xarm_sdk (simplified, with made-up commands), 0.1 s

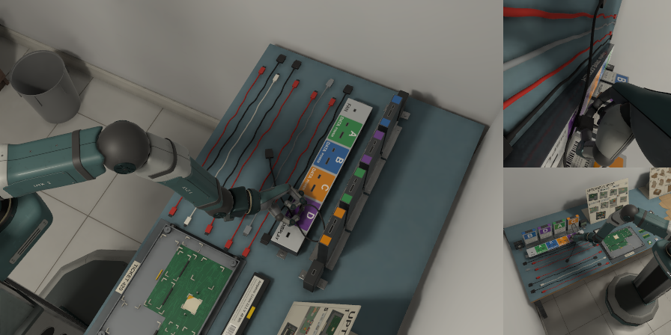R 502 -518 48, 2 -87 -50, 100 4 -2, 8, tips 12 30 107, 19 61 108, 7 45 63. Base. Camera 28 -795 1431, 34 30 -89, 55 -83 -7
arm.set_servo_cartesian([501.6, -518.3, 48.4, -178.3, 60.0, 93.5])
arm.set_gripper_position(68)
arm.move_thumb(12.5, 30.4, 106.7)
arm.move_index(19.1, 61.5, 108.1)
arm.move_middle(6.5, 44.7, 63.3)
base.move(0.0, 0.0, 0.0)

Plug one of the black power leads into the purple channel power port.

arm.set_servo_cartesian([503.1, -517.2, 47.3, -178.2, 62.5, 94.3])
arm.set_gripper_position(0)
arm.move_thumb(15.4, 47.4, 97.7)
arm.move_index(21.3, 43.0, 97.1)
arm.move_middle(6.5, 44.7, 63.2)
